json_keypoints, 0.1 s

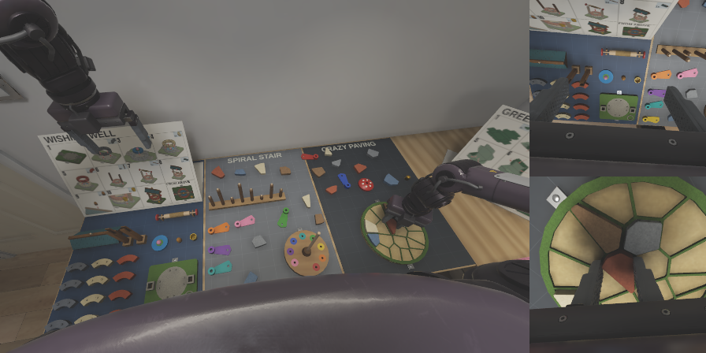R 326 -483 25, 0 0 -100, -59 -81 0, 34. L 497 278 346, 0 0 -100, 0 -100 0, 110. Base. Head -8 56. Camera 126 -11 703, 55 -8 -83, -14 -99 0
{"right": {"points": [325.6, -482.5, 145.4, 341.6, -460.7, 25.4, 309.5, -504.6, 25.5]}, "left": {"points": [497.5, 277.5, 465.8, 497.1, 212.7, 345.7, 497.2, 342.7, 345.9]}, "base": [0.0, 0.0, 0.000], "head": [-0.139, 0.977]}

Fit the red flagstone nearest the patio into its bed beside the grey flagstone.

{"right": {"points": [325.5, -482.2, 145.4, 346.1, -454.3, 25.4, 305.1, -510.3, 25.4]}, "left": {"points": [496.9, 277.9, 465.9, 496.7, 212.9, 345.9, 496.8, 342.9, 346.0]}, "base": [-0.1, 0.1, 0.000], "head": [-0.140, 0.977]}
